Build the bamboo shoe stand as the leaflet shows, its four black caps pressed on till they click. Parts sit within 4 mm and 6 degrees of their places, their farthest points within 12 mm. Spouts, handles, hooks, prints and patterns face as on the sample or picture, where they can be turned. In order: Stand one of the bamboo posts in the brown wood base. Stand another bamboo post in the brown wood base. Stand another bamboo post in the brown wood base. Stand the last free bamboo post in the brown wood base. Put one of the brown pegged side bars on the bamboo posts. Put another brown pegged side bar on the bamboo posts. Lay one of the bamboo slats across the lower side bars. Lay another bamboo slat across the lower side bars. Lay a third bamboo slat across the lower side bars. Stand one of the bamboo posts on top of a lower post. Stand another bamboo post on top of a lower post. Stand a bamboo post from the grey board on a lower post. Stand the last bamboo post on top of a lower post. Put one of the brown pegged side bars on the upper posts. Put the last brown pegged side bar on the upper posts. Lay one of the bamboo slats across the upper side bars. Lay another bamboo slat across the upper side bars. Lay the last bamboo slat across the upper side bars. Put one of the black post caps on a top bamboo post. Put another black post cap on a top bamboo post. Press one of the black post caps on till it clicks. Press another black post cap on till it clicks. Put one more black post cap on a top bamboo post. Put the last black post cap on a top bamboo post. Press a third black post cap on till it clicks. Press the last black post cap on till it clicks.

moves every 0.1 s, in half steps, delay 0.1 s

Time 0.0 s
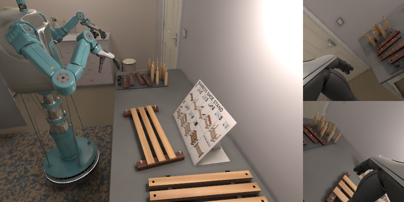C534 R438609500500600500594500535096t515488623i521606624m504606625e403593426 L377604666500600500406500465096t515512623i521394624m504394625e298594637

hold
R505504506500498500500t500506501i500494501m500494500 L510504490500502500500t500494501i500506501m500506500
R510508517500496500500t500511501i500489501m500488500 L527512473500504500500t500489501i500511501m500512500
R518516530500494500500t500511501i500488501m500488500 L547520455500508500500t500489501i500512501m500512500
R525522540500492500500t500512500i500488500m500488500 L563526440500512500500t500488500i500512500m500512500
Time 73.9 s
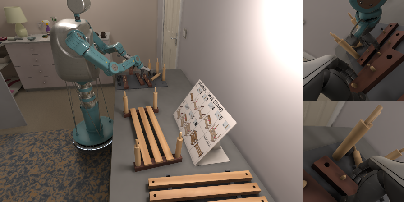C534 R490685629500600500595500531043t515517625i522576626m504575625e426634560 L452669653500600500401500486032t516478624i521431625m504430625e379639702

L497500525
L498500520
L499498512
hold
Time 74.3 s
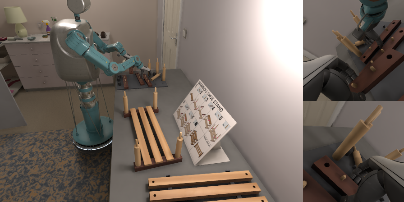C534 R490685629500600500595500531043t515517625i522576626m504575625e426634560 L451669658500600500401500486032t516478624i521431625m504430625e376637705

L500500500
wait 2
Lt501483496m501505499
Rt500506500i499494500m500495500
hold
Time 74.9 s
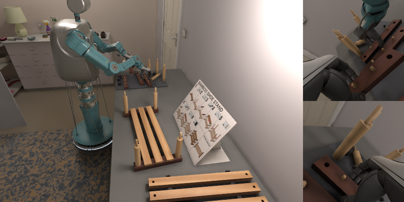C534 R490685629500600500595500531043t515518625i522576626m504575625e426634560 L451669658500600500401500486032t516478624i521431625m504430625e376637706

Ri500494500m500495500
Rt500502500m500495500
Rt500503499i500497499m500499499
Rt501510498i500493498m500498499
Rt501517496i499490497m500496498
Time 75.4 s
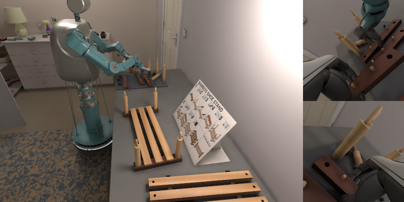C534 R490685629500600500595500531034t515521625i521570626m504570625e426634560 L451669658500600500401500486032t515478624i521431625m505430625e376637706

Rt502519495i499489497
Rm500495499
Ri500488498
Ri500488497
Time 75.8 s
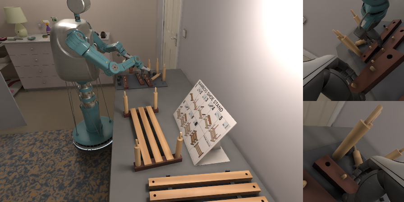C534 R490685629500600500595500531032t515523624i521570625m504570625e426634560 L451669658500600500401500486032t515478624i521431625m505430625e376637706

Rt501516496m500494498
hold
hold
R500486500 L500496500500502500500
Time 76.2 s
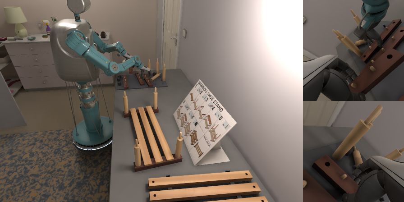C534 R490685629500600500595500531032t515523624i521570625m504570625e426634560 L451669658500600500401500486032t515478624i521431625m505430625e376637706

R500464500 L500490503500508500500
R500436497 L501482506500516500500
R499414494e523482485 L503478507500522500500
R496414485499494502500 L504474508500526500500
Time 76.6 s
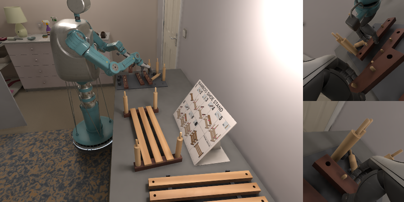C534 R490676629501600500595499531032t515523624i521570625m504570625e427633559 L452667659500600500400500494032t515478624i521431625m505430625e376636708

R496436475499482502500 L503472510500530500500
R496458465499472502500 L504470508500530500500
R496466455500466500500 L504470508499530502500
R494470451500464500500 L504470508499530502500
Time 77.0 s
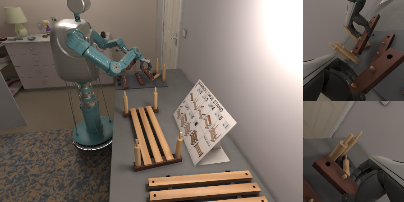C534 R489663623500600500590500545032t515523624i521570625m504570625e432630551 L452661661500600500401500515032t515478624i521431625m505430625e377630713

R492470447502464501500 L503472510500530500500
R492470447500462503500 L503470510500530500500
R493470445499462502500 L504470508500530500500
R493468445500464500500 L504472508500530500500
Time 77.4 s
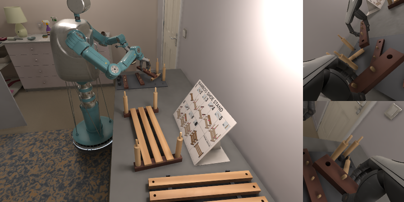C534 R487657611500600500574500568032t515523624i521570625m504570625e433629537 L453654662500600500407500537032t515478624i521431625m505430625e378624719

R492470447500464500500 L505472511500530500500
R492470447500464500500 L503470510500530500500
R493470445499462502500 L504470508500530500500
R493470445499462502500 L504470508499530502500
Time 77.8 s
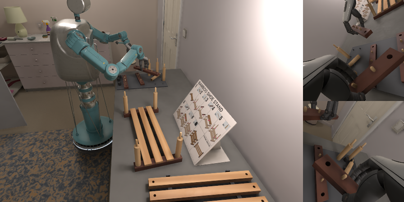C534 R485650600500600500553500585032t515523624i521570625m504570625e434624525 L454648664500600500418500557032t515478624i521431625m505430625e380619722

R493468448500464500500 L503472510499530502500
R492468447500464500500 L503472510500530500500
R493470445499462502500 L504470508500530500500
R493470445499462502500 L504470508500530500500
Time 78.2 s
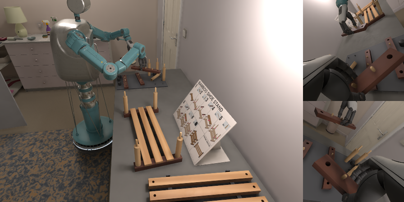C534 R484643588500600500528500596032t515523624i521570625m504570625e434619516 L455642666500600500433500574032t515478624i521431625m505430625e383615723

R492470447500464500500 L504472508500530500500
R492470447500464500500 L503472510500530500500
R493470445500462500500 L503470510500530500500
R494470446499464502500 L504472508500530500500
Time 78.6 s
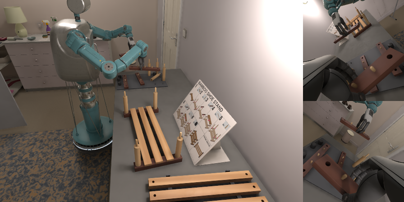C534 R482637577500600500500500600032t515523624i521570625m504570625e434614510 L455636668500600500451500587032t515478624i521431625m505430625e387612723

R492470450499464502500 L504474508500528500500
R493474455500470500500 L503478507502522501500
R495480466500478500500 L502482504502516501500
R497488480500486500500 L502490501500510500500
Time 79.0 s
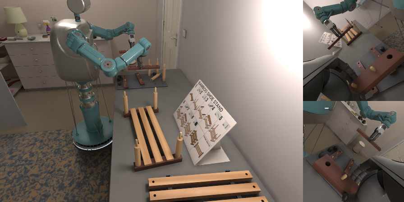C534 R481631566500600500476500597032t515523624i521570625m504570625e435609507 L456631670500600500469500595032t515478624i521431625m505430625e392609721

hold
L499498502
R500500500
hold
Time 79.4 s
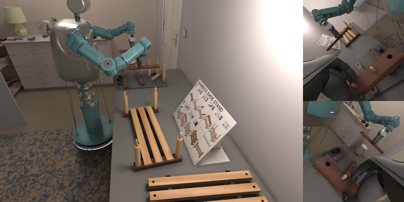C534 R480630565500600500472500596032t515523624i521570625m504570625e436608507 L456630670500600500472500596032t515478624i521431625m505430625e393608721

B500498500
B500494500
B500487499
B499480499
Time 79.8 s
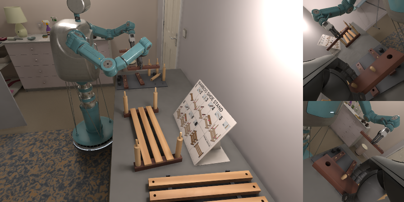C534 R481630562500600500472500596032t515523624i521570625m504570625e436608504 L457630668500600500472500596032t515478624i521431625m505430625e393608718

B499473499
B499467499
B499462499
B499457498
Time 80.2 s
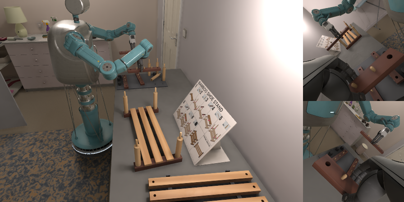C534 R483630548500600500472500596032t515523624i521570625m504570625e438608490 L459630653500600500472500596032t515478624i521431625m505430625e396608704

B499451498
B499446498
B499442498
B499439497
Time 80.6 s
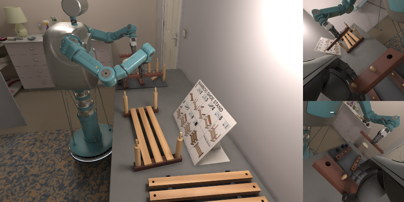C534 R486630527500600500473500596032t515523624i521570625m504570625e440608473 L463630632500600500472500596032t515478624i521431625m505430625e399608687

B499436497
B499433498
B498431498
B498430497
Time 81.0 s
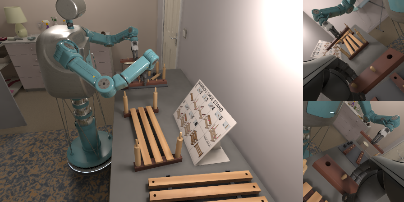C534 R490630497500600500474500596032t515523624i521570625m504570625e444608444 L468630603500600500473500596032t515478624i521431625m505430625e405608659

B498429497
B498429497
B499430497
B499431497
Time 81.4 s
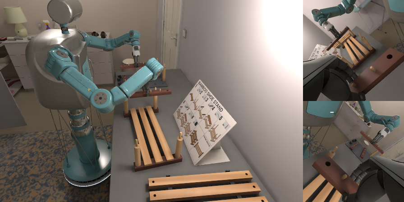C534 R494630464500600500475500597032t515523624i521570625m504570625e447608412 L472630570500600500474500597032t515478624i521431625m505430625e410608627

B499433498
L500500500 B498436498
B498439498
B499443497
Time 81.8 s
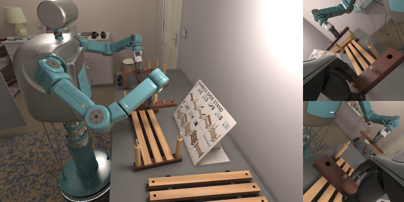C534 R497630434500600500475500597032t515523624i521570625m504570625e451608382 L477630540500600500475500597032t515478624i521431625m505430625e415608597

B499447498
B499452498
B499457498
R499498502 B499462498
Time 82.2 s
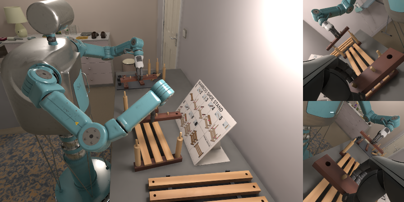C534 R500630410500600500476500597032t515523624i521570625m504570625e453608357 L480630516500600500475500597032t515478624i521431625m505430625e419608573

B499468499
B500474499
B500481499
B500488500
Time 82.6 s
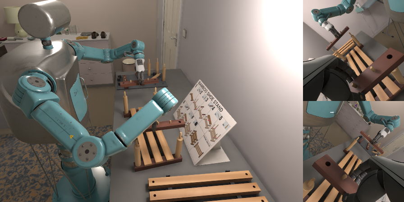C534 R501630396500600500476500597032t515523624i521570625m504570625e454608342 L482630502500600500476500597032t515478624i521431625m505430625e421608558

B500494500
hold
hold
hold
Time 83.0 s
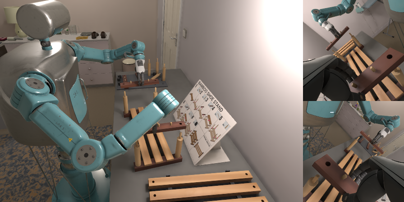C534 R502630394500600500476500597032t515523624i521570625m504570625e455608339 L483630500500600500476500597032t515478624i521431625m505430625e422608554

hold
R501510496501500498500 L502510494
R504522491501500496500t503525493i499483495m501491497 L504522488t502474492i499517495m500508497
R505526489501502496500t504530490i499480494m501489496 L505526486497500500500t503469490i499520494m500510496
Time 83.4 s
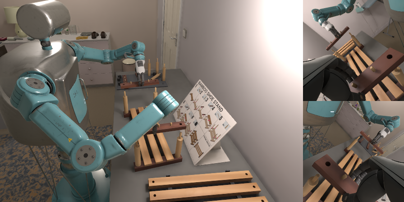C534 R502632394502600500476500597032t515523624i521570625m504570625e454609338 L483632499500600500476500597032t515478624i521431625m505430625e422609554

R504522491501502496500t504531490i499479494 L503522490t503468489i499521493m500511496
R501512496 L501512496
hold
R500500500
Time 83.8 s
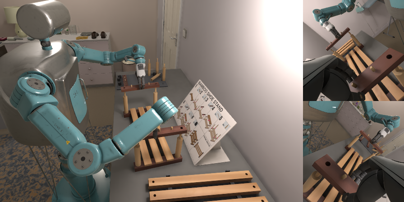C534 R503635392503600501477500597031t515523624i521569625m505569625e452610337 L483635498500600499476501597031t515477624i521431625m504431625e422611553

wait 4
R500500503
hold
hold
hold
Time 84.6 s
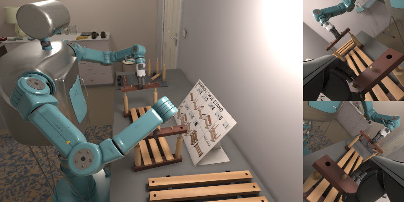C534 R503636393503600501477500597031t515523624i521569625m505569625e452611337 L483635498500600499476501597031t515477624i521431625m504431625e422611553

R500500500502498501500 L500502500499500502500
R500504500 L500506500
R500508500499496502500 L499510502498500503500
R498510499499498502500 L499512502
R500510500 L500510500
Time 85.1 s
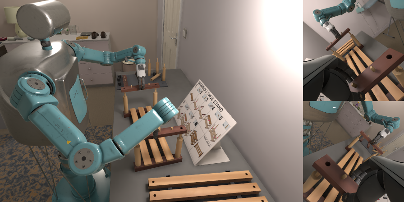C534 R503637393502600501476500597031t515523624i521569625m505569625e453611338 L483637498498600498476502597031t515477624i521431625m504431625e421611553

R500510500 L500510500
R500510500 L500510500
R500510500 L500510500
R500512500 L500510500
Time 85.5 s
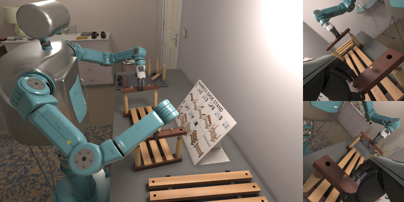C534 R503639392502600501476500597031t516523624i521569625m505569625e452612338 L483639498498600498476502597031t515477624i521431625m504431625e421613553

R500510500 L500510500
R500510500 L500510500
R500510500 L500510500
R500510500 L500508500
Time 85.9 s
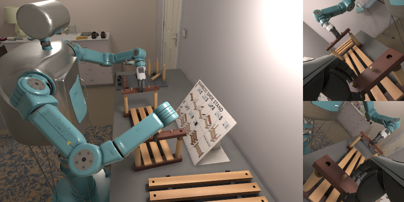C534 R503641392502600501475500597031t516523624i521569625m505569625e452612338 L483641498498600498476502597031t515477624i521431625m504431625e420613552

L500504500
hold
L500500500
hold
L500502500
R500504497501496498500 L500504500
